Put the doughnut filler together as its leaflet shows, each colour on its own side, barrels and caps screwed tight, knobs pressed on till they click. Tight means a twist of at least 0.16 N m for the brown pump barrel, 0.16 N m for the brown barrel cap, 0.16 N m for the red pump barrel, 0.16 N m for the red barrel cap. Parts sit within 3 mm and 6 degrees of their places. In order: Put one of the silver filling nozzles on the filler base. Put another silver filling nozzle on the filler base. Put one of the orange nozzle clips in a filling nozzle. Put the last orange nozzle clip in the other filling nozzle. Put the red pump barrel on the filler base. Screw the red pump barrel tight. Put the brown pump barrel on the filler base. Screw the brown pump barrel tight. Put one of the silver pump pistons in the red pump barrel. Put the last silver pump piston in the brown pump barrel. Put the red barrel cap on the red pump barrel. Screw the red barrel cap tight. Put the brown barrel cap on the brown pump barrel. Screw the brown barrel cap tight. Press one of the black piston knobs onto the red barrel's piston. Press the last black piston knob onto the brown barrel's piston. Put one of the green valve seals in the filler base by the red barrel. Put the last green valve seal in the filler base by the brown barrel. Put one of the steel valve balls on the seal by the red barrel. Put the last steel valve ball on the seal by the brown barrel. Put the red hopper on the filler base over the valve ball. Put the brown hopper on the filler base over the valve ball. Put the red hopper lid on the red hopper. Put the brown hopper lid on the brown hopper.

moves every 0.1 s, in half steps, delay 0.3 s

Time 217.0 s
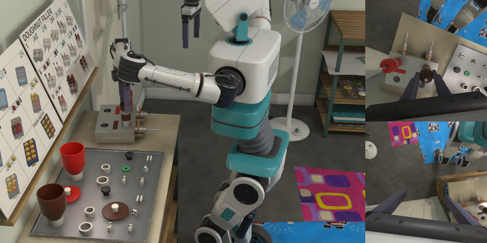C531 R511708773500600500463500407128e585635781 L443743683500600500533500406042e460665611

L500500502500600500500
L500500502500600500500
L500500502500602500500e498508502
L500500502500602500500
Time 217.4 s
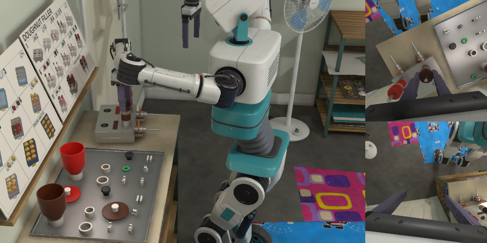C531 R511708773500600500463500407128e585635781 L443743683500600500457500410042e459668610

L500500504500600500500e500504498
L500500504500600500500
L500500504500602500500
L500500504500594500514
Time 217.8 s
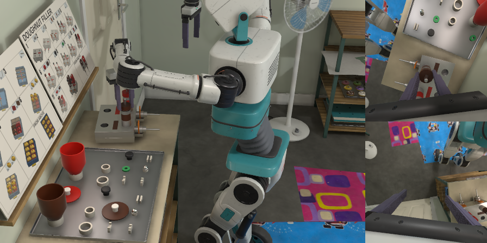C531 R511708773500600500463500407128e585635781 L443744683500600500406500466042e459670610

L502500502500558500500e500500500
hold
hold
L500500502500500500500
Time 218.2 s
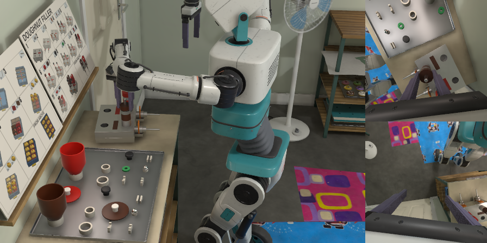C531 R511708773500600500463500407128e585635781 L443744683500600500410500544042e459672609

hold
L500500500500492500500
L500500500500456500500
L500500500500418500500
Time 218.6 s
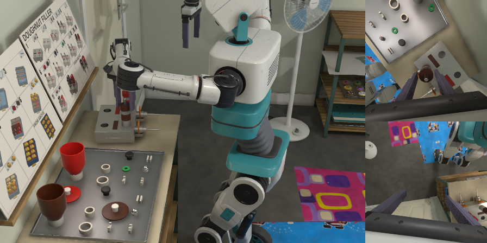C531 R511708773500600500463500407128e585635781 L443744683500600500412500548056e459672610

L500500500500402500500e502490500
L500500500500398500500
L500500500500398500500
L500500500500400500500e502490500
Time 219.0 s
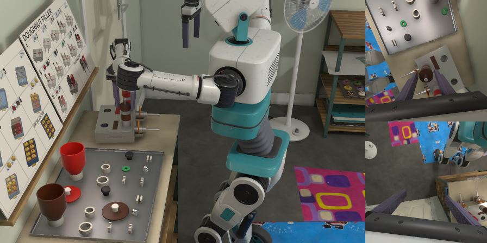C531 R511708773500600500463500407128e585635781 L443744683500600500401500516056e459672610

L500500500500400498500
L502498500500398498500e504484500
L502500500500398500500
L500500500500398500500
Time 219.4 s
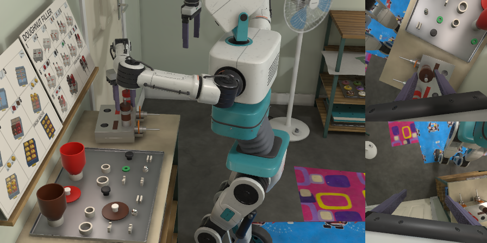C531 R511708773500600500463500407128e585635781 L443744683500600500419500442056e459670610

L500500500500398500500
L500500500500400500500e504484500
L500500500500400500500
L500500500500398500500
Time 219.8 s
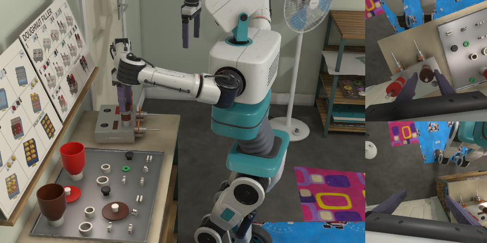C531 R511708773500600500463500407128e585636781 L443743683500600500484500401056e460667610

L500500500500398500500
L500500500500406500500e504486500
L500500500502442500500
hold
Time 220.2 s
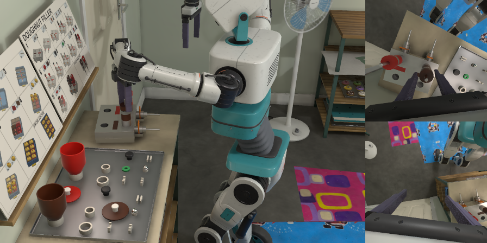C531 R511708773500600500463500407128e585635781 L443744683500600500566500425056e460664611

L500500498500498500500
L500500500500500500460
L500500500500500500460
L500500500500502500460
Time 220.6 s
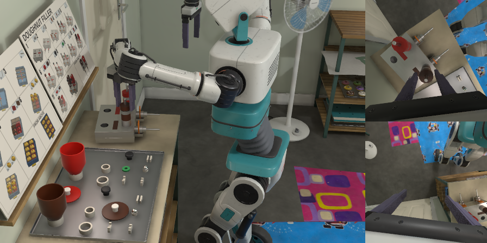C531 R511708773500600500463500407128e585635781 L443744683500600501588500453056e461663611

hold
L500500500500500500490
L500500500500500500490
L500500500500500500490
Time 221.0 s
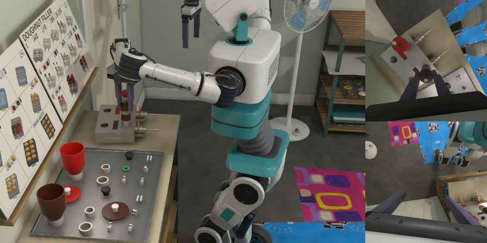C531 R511708773500600500463500407128e585635781 L443743683500600500588500452042e461663611

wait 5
L500500500500544500500
L500500500500586500500e498508500
L500500500500600500500
L498500500500600500500
L498500500500600500500
L498500500500602502500e498508500
